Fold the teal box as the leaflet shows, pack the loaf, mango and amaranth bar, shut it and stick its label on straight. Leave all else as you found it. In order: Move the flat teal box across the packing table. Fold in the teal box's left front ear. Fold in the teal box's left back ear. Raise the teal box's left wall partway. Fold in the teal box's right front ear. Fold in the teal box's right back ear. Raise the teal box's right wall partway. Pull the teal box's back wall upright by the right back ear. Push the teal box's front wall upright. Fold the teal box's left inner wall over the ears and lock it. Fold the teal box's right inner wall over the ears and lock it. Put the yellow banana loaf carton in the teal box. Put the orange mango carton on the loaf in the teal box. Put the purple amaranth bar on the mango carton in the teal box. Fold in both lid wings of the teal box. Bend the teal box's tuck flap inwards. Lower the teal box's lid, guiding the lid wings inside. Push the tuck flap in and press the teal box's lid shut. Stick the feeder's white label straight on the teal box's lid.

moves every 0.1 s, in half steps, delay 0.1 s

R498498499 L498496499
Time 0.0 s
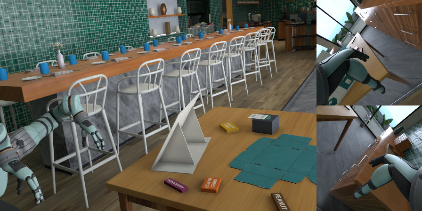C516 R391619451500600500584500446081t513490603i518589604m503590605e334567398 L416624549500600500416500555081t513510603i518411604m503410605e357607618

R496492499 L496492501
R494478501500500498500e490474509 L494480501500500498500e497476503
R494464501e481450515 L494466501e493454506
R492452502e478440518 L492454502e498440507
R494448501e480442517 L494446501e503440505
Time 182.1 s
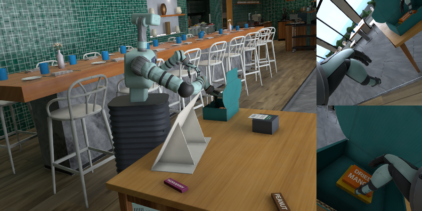C516 R589645741518597519584495445072t513497605i517581606m504582605e526602679 L558614846508600497408509537050t512492605i518430605m504430605e479610888

R498438499
R498478500
hold
hold
R471480474496488499500
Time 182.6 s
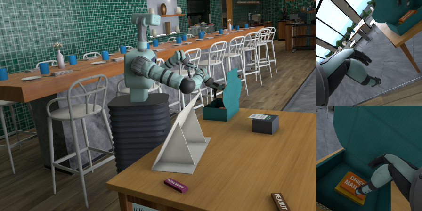C516 R589634741518597519584495445072t513497605i517581606m504582605e529596678 L558614846508600497408509537050t512492605i518430605m504430605e479610889

R442464450490474500500
R430462441488470501500
R430464441488470501500
R432466441488470503500
R433468438488470503500
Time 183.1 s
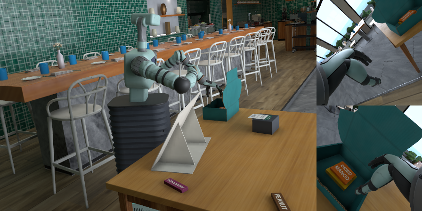C516 R574626728514598514594491467072t513497605i517581606m504582605e521591661 L557614846508600497408509537050t512492605i518430605m504430605e479610889

R435470436488468503500
R434474432488468503500e422442426
R435478427488470503500e411434431
R441484426488470503500
R446490423488468501500
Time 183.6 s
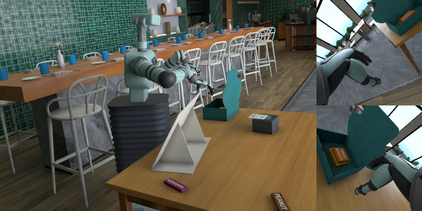C516 R557620710510599506599490496072t513497605i517581606m504582605e501577641 L558614846508600497408509537050t512492605i518430605m504430605e479610889

R453496425488470501500
R472496451492482502500
hold
hold
hold
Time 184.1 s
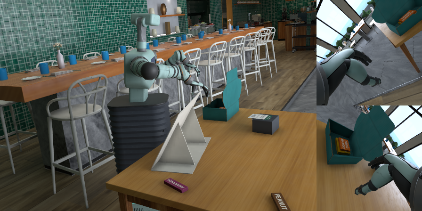C516 R550619697509600501599491514072t513497605i517581606m504582605e481563633 L557614846508600497408509537050t512492605i518430605m504430605e479610889

hold
hold
R494498499
hold
hold
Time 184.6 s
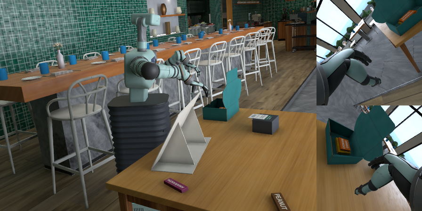C516 R549619697509600501599491514072t513497605i517581606m504582605e481563633 L557614846508600497408509537050t512492605i518430605m504430605e479610889

hold
B497497498
B487490492
B475480484
B466472478
B463470475
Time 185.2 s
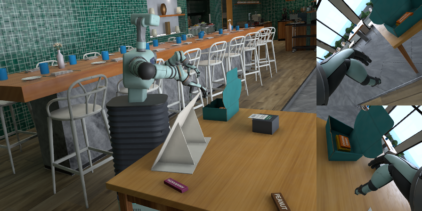C516 R543619692508600500599492511072t513497605i517581606m504582605e471563628 L555615841507600496408508539050t512492605i518430605m504430605e475610884

B465472477
B473478482
B485488490
B495492494
B497482490
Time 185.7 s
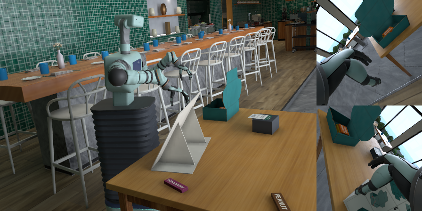C516 R516619673509600501599491504072t513497605i517581606m504582605e444563617 L539613821508600496412509546050t512492605i518430605m504430605e467610872

B495467482
B492457476
B490454474
B491460477
B494474485
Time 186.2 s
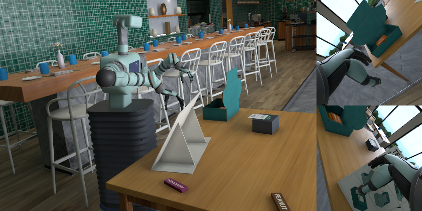C516 R505620651509600500600491497072t513497605i517581606m504582605e426562601 L538614797507600496415508552050t512492605i518430605m504430605e468610853

B498488493
B499488493
B498474485
B496460477
B494454474
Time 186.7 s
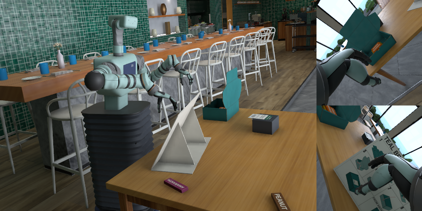C516 R497618641508600498599492493072t513497605i517581606m504582605e415563589 L538616785506600493417509556050t512492605i518430605m504430605e468610840

B495457476
B497468483
B499485492
B503491495
B511482490
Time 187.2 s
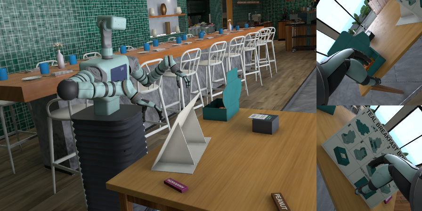C516 R479620613509600500598491485072t513497605i517581606m504582605e397563573 L529613754507600496422508562050t512492605i518430605m504430605e467611819

B519469483
B523459479
B525454477
B523458479
B518468484
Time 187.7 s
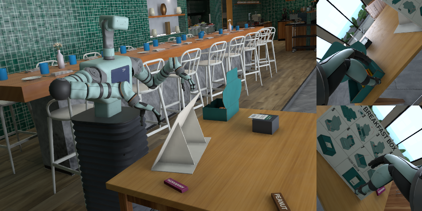C516 R476620590508600499597492479072t513497605i517581606m504582605e389562555 L535614728507600495426508567050t512492605i518430605m504430605e477610796

B510483491
hold
hold
hold
hold
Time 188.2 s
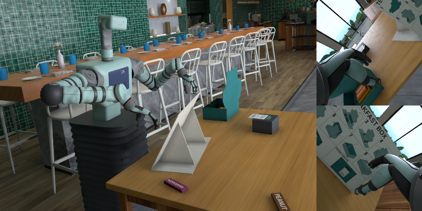C516 R474619580508600498597491476072t513497605i517581606m504582605e386563546 L537614716506600494428509569050t512492605i518430605m504430605e479611784

hold
hold
hold
hold
hold
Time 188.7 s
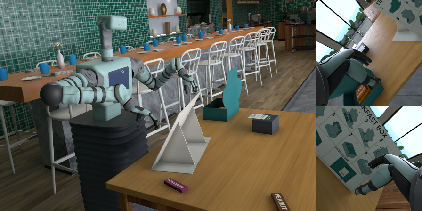C516 R474619579508600498597492476072t513497605i517581606m504582605e386563546 L537614715506600494428508569050t512492605i518430605m504430605e480610784

hold
R477514466496486499500t500505500i500497500m500495500
R458530430492472500500
R457534416490466500500i500497500m500495500
R470534413490466500500t500503500i500497500m500497500
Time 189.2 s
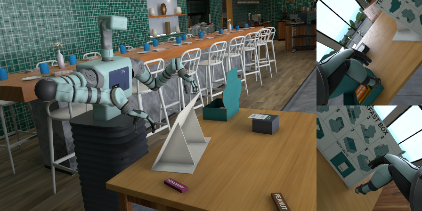C516 R470623572509600496599491486065t513501605i517579606m504579605e378557548 L537614715506600494428509569050t512492605i518430605m504430605e480610784

R492530409489466499500t500501500i500501500m500499500
R512524406489466499500t500505500i500498500m500498500
R533520409489468499500t500501500i500500499m500499500
R549514416487468499500t500502500i500501500
R562512425487464499500t500499500i500499500
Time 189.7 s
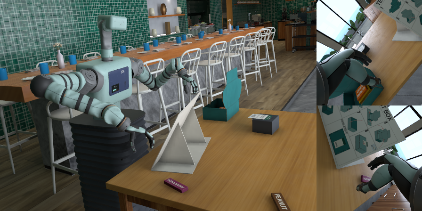C516 R470631547512599490598490518058t513505605i517576606m504575605e378556548 L537614715506600494428509569050t512492605i518430605m504430605e480610784

R571510435489464499500
R577514444489466499500
R581518451487466497500
R575534461487466497500
R561546473487468499500
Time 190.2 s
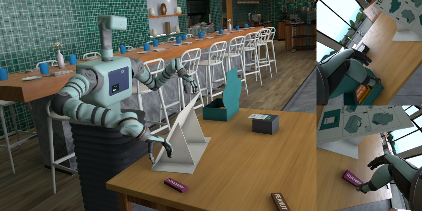C516 R490636529517597485587492549059t513504605i517575606m504575605e397576545 L537614715506600494428509569050t512492605i518430605m504430605e480610784

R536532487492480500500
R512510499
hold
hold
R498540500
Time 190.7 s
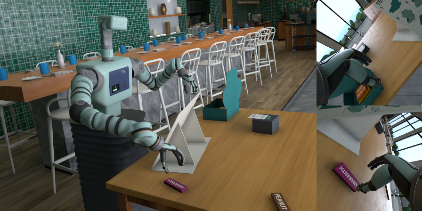C516 R499643525520596483578495562059t513504605i517575606m504575605e410585547 L537614715506600494428509569050t512492605i518430605m504430605e480610784

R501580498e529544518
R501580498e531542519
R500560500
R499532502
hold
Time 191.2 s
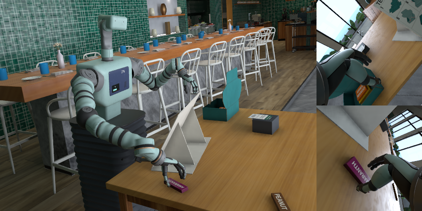C516 R499659524520596483578495562059t513504605i517575606m504575605e416593551 L537614715506600494428509569050t512492605i518430605m504430605e480610784

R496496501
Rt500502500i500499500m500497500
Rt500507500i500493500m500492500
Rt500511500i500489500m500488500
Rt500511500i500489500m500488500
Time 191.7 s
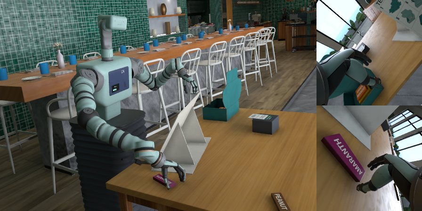C516 R499661524520596483578495562054t513506605i517573606m504572605e416594552 L537614715506600494428509569050t512492605i518430605m504430605e480610784

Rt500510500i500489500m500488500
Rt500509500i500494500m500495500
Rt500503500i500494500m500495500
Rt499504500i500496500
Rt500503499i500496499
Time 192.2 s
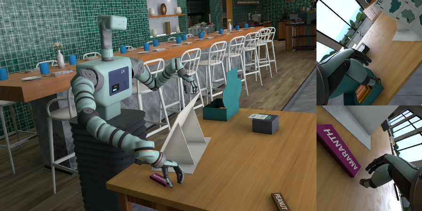C516 R499661524520596483578495562026t513520605i517559606m504558605e416594552 L537614715506600494428509569050t512492605i518430605m504430605e480610784

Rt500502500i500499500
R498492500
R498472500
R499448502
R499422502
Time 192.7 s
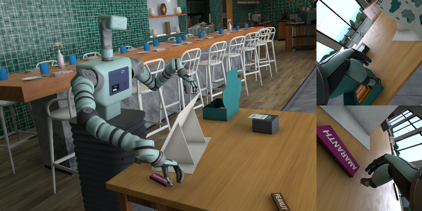C516 R499658524520596483579495562022t513522605i517557606m504556605e415593551 L537614715506600494428509569050t512492605i518430605m504430605e480610784

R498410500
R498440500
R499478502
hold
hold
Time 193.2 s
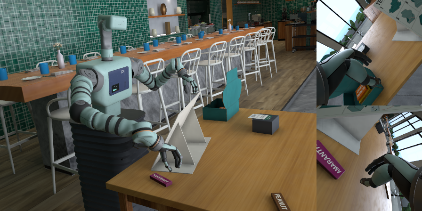C516 R499643524520596482579495562022t513522605i517557606m504556605e411585548 L537614715506600494428509569050t512492605i518430605m504430605e480610784

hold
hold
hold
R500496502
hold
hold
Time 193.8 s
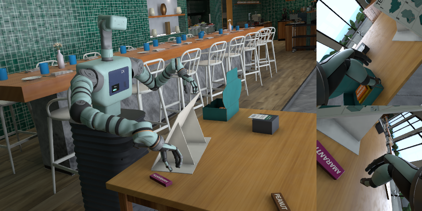C516 R499643524520596483578495562022t513522605i517557606m504556605e411585548 L537614715506600494428509569050t512492605i518430605m504430605e480610784

hold
R467492527513498509500t500495500i500505500m500505500
R439490552523498517500t500490500i500510500m500511500e460474487
R430496560526498520500t500485500i500515500m500516500
R438504557526498520500t500485500i500514500m500515500
R463502534518498514500
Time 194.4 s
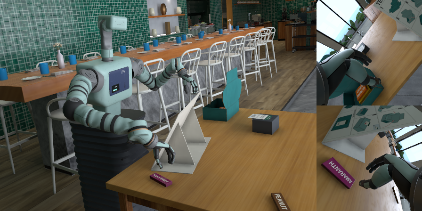C516 R489643533510599495578495562040t513514605i517566606m504566606e404581546 L537614715506600494428509569050t512492605i518430605m504430605e480610784

R486500512
hold
hold
R496540501
R496578501500502500500
